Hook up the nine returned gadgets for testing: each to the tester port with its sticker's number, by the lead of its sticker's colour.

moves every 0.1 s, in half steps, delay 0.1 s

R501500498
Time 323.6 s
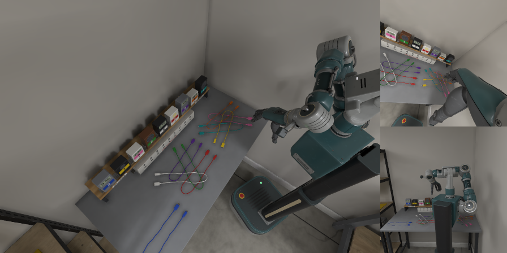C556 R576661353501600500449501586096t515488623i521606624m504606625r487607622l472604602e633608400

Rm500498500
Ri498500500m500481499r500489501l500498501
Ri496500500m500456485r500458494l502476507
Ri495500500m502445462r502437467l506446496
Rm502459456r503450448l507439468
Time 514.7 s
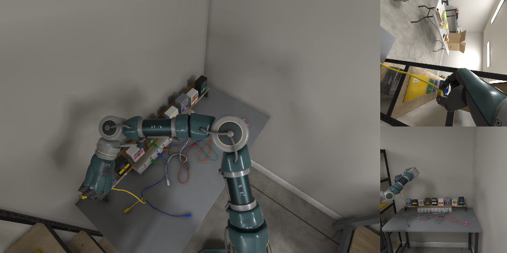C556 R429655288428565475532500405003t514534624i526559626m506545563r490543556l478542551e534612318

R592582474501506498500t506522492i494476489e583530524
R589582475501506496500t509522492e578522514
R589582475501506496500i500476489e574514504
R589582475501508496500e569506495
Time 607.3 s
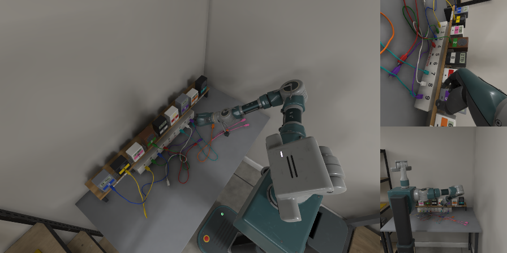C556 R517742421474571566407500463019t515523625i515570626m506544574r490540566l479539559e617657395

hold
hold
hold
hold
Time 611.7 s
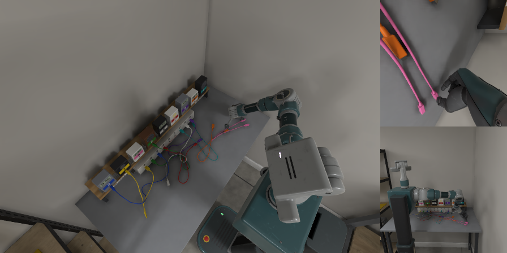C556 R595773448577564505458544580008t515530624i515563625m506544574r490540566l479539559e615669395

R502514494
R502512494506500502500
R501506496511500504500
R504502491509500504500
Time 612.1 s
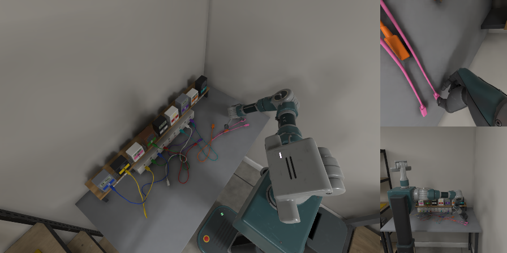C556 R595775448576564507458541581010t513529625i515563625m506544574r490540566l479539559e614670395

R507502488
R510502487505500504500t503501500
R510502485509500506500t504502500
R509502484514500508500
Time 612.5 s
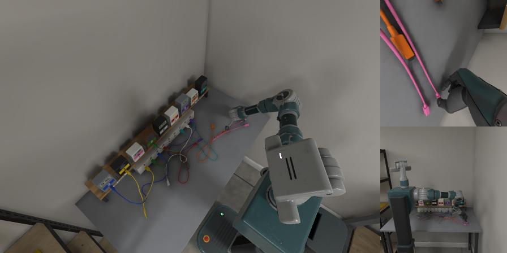C556 R596776446575566509457537583011t513527625i515563625m506544574r490540566l479539559e617670394

R509504484518500509500t504504499i500501500e510496497
R509504484523500511500e513500494
R509504482527500513500t500502499e516504493
R509506482528500516500t498499500
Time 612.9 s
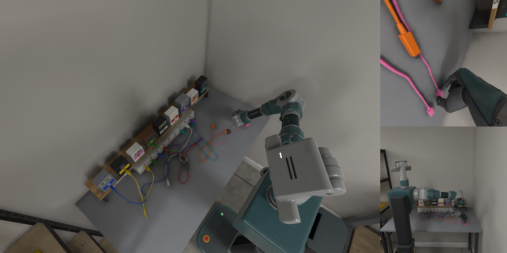C556 R597776444570569521455520587008t517531624i515564625m506544575r490540566l479539559e620670393

R509506484528500516500
R506506485521500513500
R504506489513500510500
R503506493507500505500
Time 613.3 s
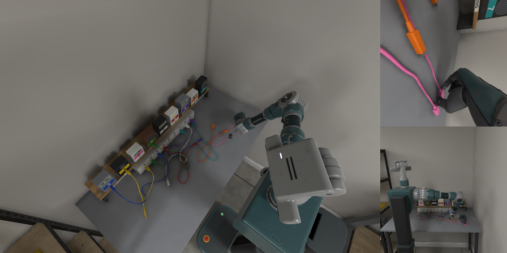C556 R598777443563571532454501589010t515530624i515566626m507544575r490540566l479539559e622671392

Rt501501500i501496499
Rt502507499i502490498m500500498r500500498l500500499
R502504494t502513496i502484495m500500497r500500497l501500497
Rt503517495i503481494m500500497
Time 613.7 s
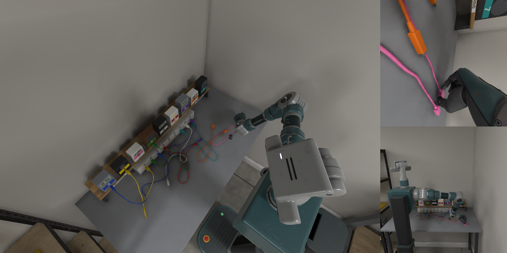C556 R598777443563570533454500589005t514534623i515563625m507544573r490540565l479539558e621672392

Rt502509497i502488496m500500497r500500497l501501497
Rt501504499i501491498m500500497r500500497
R503504493t502511497i503485495m500500497l500500498
R504502491t502516495i503480493m500500497r500500497l500500498
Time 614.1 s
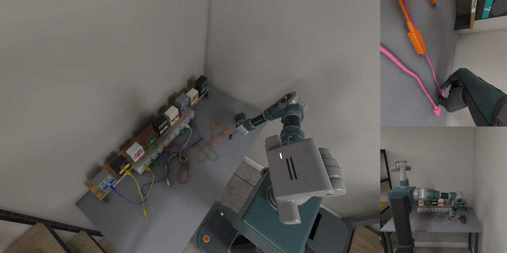C556 R598777442563570533454499589004t514534623i515563625m507544569r490540561l479540555e621672392

Rt502516494m500500497l500500498
Rt502517494i504479492m500500497r500501497l500501498
Rm500500497l500501498
Rm500500497r500501498
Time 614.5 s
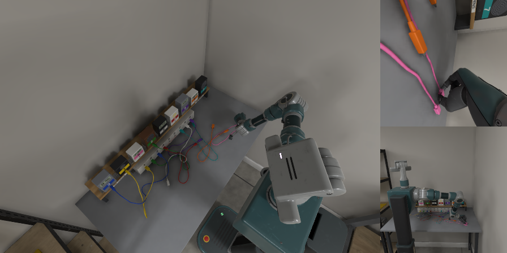C556 R598777442563570533454500589003t515535623i516563625m507544565r490541558l479541552e622671392

Rl500501499
hold
Rm500501499r499501499l500501499
hold
R500502494
R500490494t502517494i503478492r500501499
R500472494
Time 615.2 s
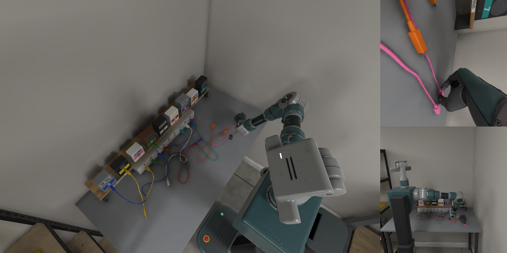C556 R599777442563570533454500589003t515535623i516562625m507545563r490542556l478542551e622671392

R496454494500492500500t502515495i502482494
R490444492503482499500t502509497i502489496
R484438487503468497500t501507498i501491497r500501500
R477434482504456495500
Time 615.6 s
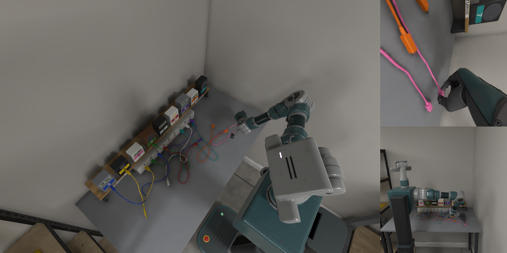C556 R597767441560570539446500584004t515534624i515562625m507545563r490543556l478542551e631665388

R470432477507442494500t501509497i501490497
R465432473509432495500t502512496i502488496
R464432471509428495500t502514495i503486495
R464434473509426495500t502516495i503484495e569468439
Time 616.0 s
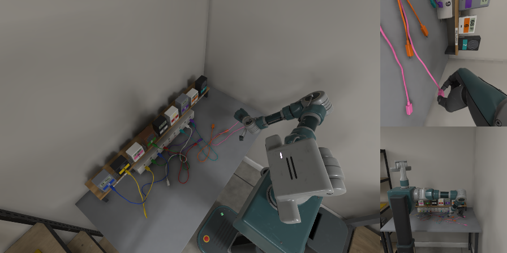C556 R589753438540566564415500553005t515534624i515562625m507545563r490543556l478542551e646657378

R465434473510424497500t502518494i503482494
R467438476509428499500t502520493i503480492
R478454480507448499500i503479492
R485466490504468500500
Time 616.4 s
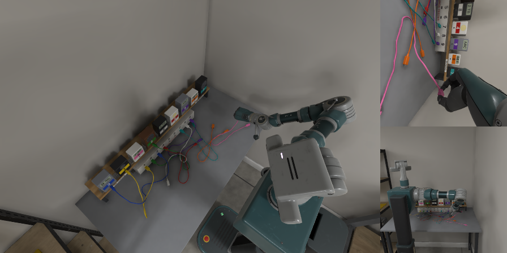C556 R581740433503560580400500504004t515534623i517561625m507545563r490543556l478542551e657653366

R488472493502476501500t503516494i501483493
R490472494502478501500t502510497i499489496
R490472494504480501500t502507498i499492497
R491470494504480500500t502508498i501492498
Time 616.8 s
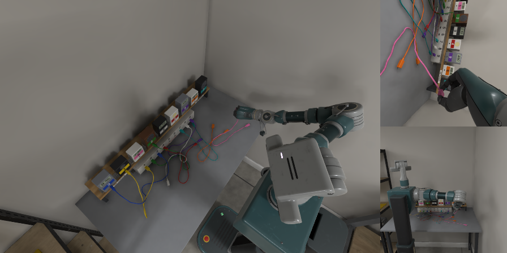C556 R578734432488559580401499486004t515534624i515562625m507545563r490543556l478542551e662657359

R490466494504480500500e527590438
R481438488506470500500t501510497i501490497e518608434
R472402484508458501500t501512496i502488496e504596452
R469380486507460503500t501514495i502485495e496552483
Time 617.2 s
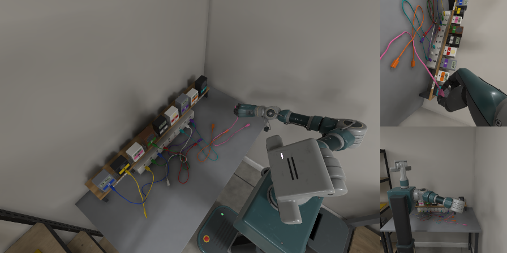C556 R574724430473556579405500467005t515534624i515562625m507545563r490543556l478542551e666675347

R474376490507468505500t501516494i503483494e493516506
R479374494507480505500t501518493i503481493e494496515
R483374495507488503500t502520493i504479492e494488519
R484376496506494502500e496482522
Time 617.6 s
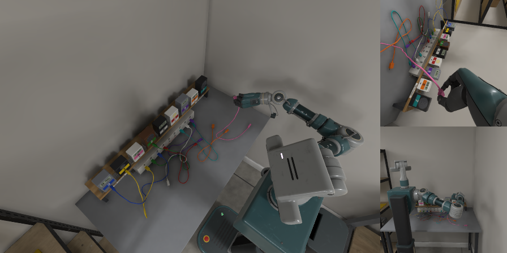C556 R569697429456550574414499449004t515534623i515562625m507545563r490543556l478542551e665675349

R486376497505498504500e491480527
R486374497505500504500e491480529
R487374495507500505500e487482532
R487376495e482478540
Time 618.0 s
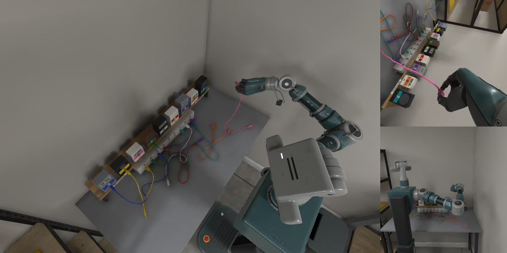C556 R566670429453547575415500447004t515534624i517561625m507545563r490543556l478542551e663671355

R488376497506500502500e477476547
R488376497507500503500e471474551
R486376497507500505500e466472553
R487374495505500504500e460468557
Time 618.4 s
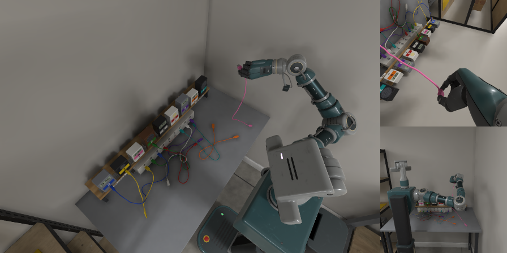C556 R564644428452542577415500447004t515534624i517561625m507545563r490543556l478542551e657665366

R489376496505502504500e452466561
R489378496505502504500
R489380496507500503500
R489392496506500502500
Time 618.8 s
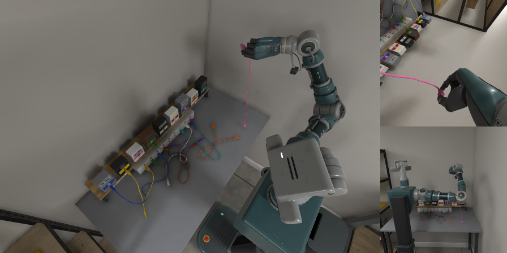C556 R561617428451539578415499447004t515534624i517561625m507545563r490543556l478542551e645657379

R491408496505500504500
R495428496t504520493
R498446495
R498470495502502501500
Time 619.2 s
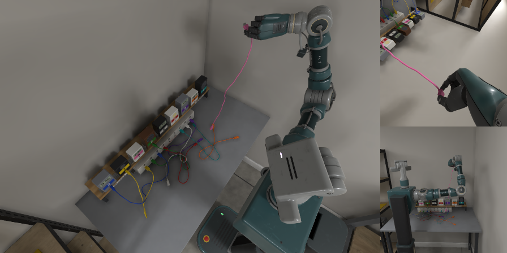C556 R560599428450536579415499447004t515534624i517561625m507545563r490543556l478542551e635649386

hold
Rt503517493i501482493
Rt503511496i500489496
R500498496t502507498i500492498
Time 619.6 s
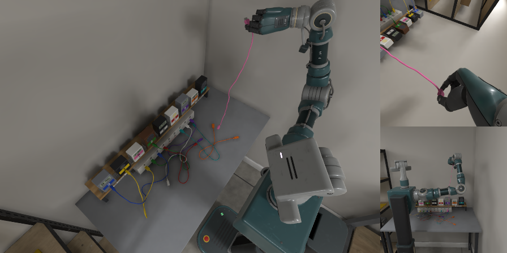C556 R560597428451535580415499447004t516534624i516561625m507545563r490543556l478542551e634648387

Rt501508498
hold
hold
hold
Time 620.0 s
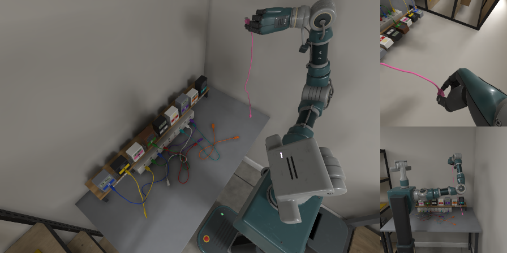C556 R559597428451535580415499447005t517533624i515562625m507545563r490543556l478542551e634648387

hold
hold
hold
hold
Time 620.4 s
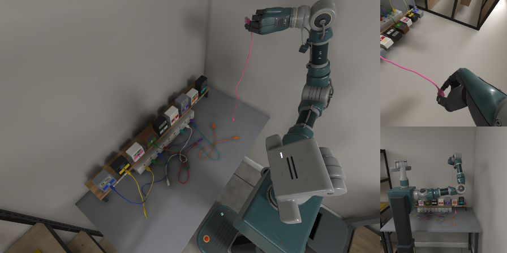C556 R559597428451535580415499447005t517534624i515562625m507545563r490543556l478542551e634648387

Rt499508497i501491497
hold
hold
hold
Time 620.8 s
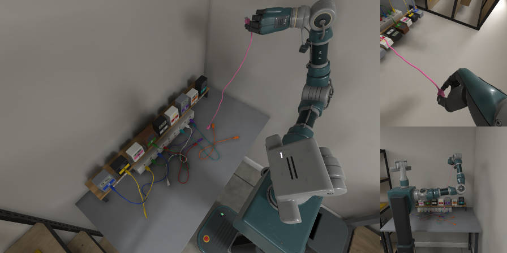C556 R559597428451535580415499447005t515533624i515562625m507545563r490543556l478542551e634648387

hold
hold
hold
hold
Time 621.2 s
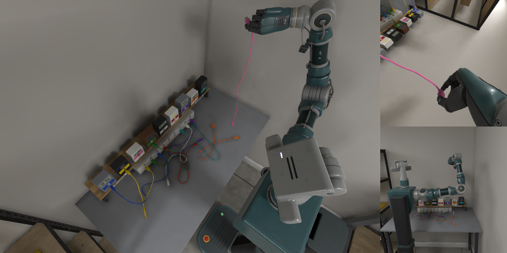C556 R559597428451535580415499447005t515533624i515561625m507545563r490543556l478542551e634648387

hold
hold
hold
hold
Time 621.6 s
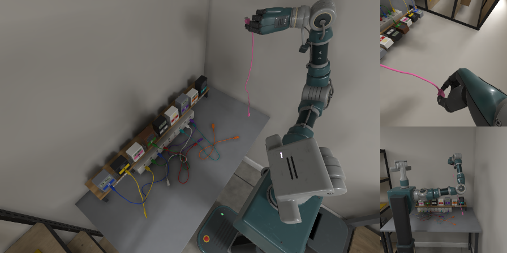C556 R559597428451535580415499447005t515533624i515561625m507545563r490543556l478542551e634648387

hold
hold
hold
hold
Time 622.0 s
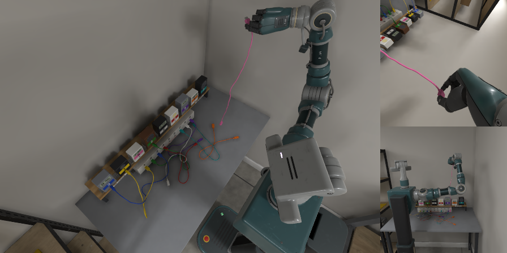C556 R559597428451535580415499447005t515533624i515561625m507545563r490543556l478542551e634648387

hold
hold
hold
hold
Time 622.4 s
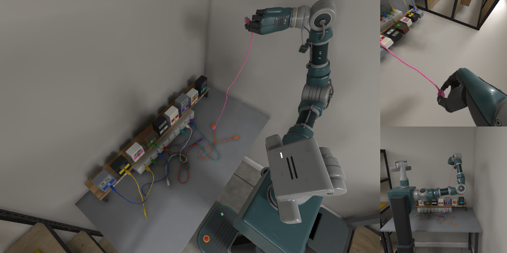C556 R559597428451535580415499447005t515533624i515561625m507545563r490543556l478542551e634648387

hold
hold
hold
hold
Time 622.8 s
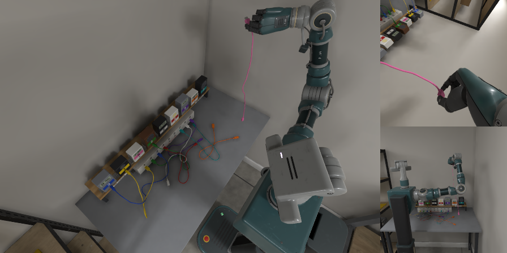C556 R559597428451535580415499447005t515533624i515561625m507545563r490543556l478542551e634648387

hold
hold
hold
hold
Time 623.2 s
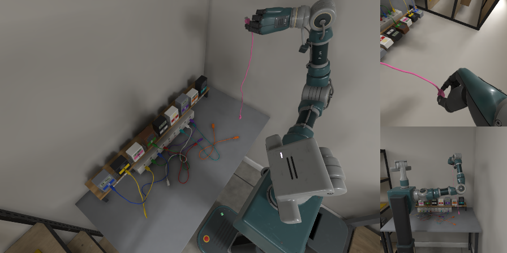C556 R559597428451535580415499447005t515533624i515561625m507545563r490543556l478542551e634648387

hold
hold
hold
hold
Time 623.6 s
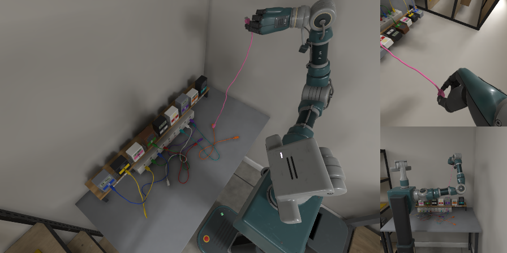C556 R559597428451535580415499447005t515533624i515561625m507545563r490543556l478542551e634648387

Rt499509498
hold
hold
hold
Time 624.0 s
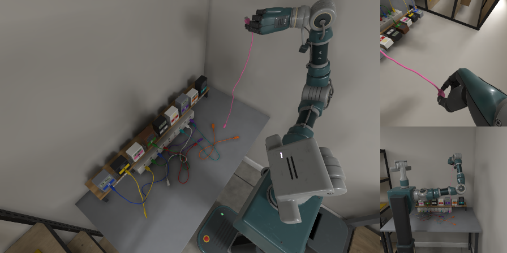C556 R559597428451535580415499447005t514533624i515562625m507545563r490543556l478542551e634648387

hold
hold
hold
hold
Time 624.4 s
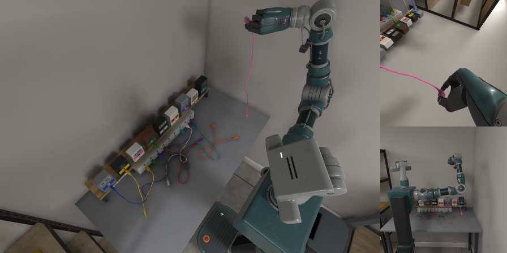C556 R559597428451535580415499447005t513533624i515561625m507545563r490543556l478542551e634648387

hold
Rt502509497
hold
hold
